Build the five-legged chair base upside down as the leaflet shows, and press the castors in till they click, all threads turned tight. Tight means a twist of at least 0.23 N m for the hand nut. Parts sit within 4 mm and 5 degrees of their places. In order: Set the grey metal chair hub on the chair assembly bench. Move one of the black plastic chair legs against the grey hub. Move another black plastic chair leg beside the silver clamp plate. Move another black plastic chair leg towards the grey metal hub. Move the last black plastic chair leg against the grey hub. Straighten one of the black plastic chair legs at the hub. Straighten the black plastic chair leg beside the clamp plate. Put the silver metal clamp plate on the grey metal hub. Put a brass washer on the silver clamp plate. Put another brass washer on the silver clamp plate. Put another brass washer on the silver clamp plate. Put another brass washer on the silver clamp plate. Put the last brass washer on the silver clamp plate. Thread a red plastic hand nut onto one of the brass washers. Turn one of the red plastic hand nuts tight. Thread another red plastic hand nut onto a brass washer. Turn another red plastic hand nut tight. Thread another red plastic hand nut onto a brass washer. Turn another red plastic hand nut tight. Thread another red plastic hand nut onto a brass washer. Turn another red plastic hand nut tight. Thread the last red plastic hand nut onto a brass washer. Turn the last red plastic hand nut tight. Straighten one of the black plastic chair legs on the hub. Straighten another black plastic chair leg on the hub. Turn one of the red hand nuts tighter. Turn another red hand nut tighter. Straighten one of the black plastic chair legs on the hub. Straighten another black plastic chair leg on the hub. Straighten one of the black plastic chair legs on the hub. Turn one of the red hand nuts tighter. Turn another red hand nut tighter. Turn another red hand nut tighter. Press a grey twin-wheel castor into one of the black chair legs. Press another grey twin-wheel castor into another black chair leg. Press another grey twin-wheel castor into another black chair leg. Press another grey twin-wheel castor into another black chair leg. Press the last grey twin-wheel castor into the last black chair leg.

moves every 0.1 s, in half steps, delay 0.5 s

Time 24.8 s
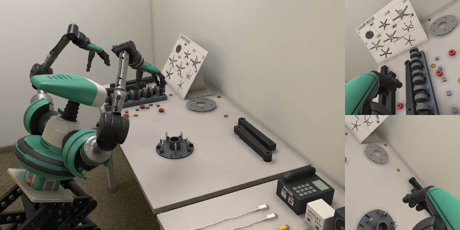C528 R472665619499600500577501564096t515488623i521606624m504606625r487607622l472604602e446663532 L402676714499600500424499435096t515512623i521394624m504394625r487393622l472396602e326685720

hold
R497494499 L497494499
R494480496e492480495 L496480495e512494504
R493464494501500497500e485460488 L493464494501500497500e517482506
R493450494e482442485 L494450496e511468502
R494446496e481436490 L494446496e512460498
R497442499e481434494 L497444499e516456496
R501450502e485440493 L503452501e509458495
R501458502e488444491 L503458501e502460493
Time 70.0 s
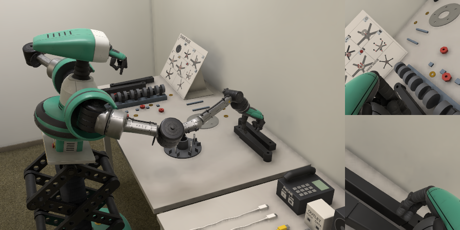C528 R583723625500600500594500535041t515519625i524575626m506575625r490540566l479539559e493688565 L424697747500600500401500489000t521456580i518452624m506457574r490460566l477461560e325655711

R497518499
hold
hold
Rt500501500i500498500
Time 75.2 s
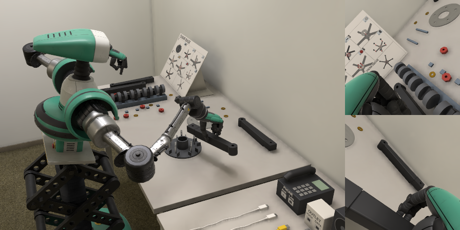C528 R535711593505600498581498559026t515527624i524567625m507567625r489543556l478542551e469683509 L425697747500600500401500489000t521456580i518452624m506457574r490460566l477461560e325655711

R504538488500496506500
R505534490
R502524493501498502500
R499514498
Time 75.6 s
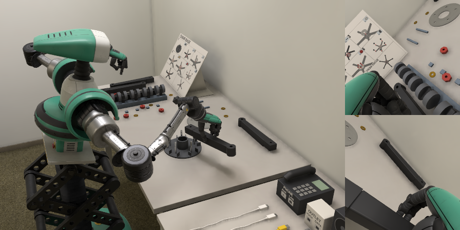C528 R533711591504600497580499559026t515527624i524567625m507567625r489543556l478542551e468682508 L425697747500600500401500489000t521456580i518452624m506457574r490460566l477461560e325655711

R498510501
R498510501
R497514499
R497516499
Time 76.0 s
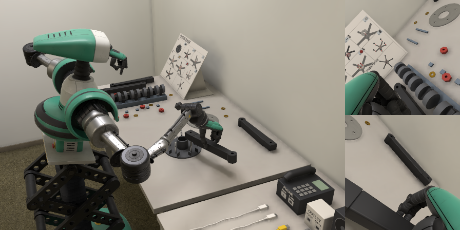C528 R534718589500600498579501561026t515527624i524567625m507567625r489543556l478542551e466682506 L425697747500600500401500489000t521456580i518452624m506457574r490460566l477461560e325655711

R498512501
R500502500
hold
hold
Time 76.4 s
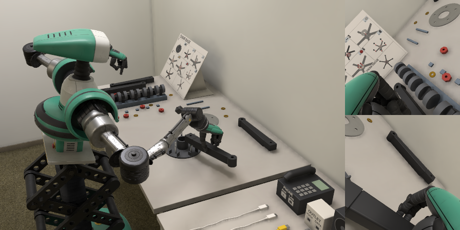C528 R533722589500600498579501562026t515527624i524567625m507567625r489543556l478542551e465682506 L425697747500600500401500489000t521456580i518452624m506457574r490460566l477461560e325655711

R498508501497500499500
R499520503497498497500
R499528503497498497500
R499526503497498497500
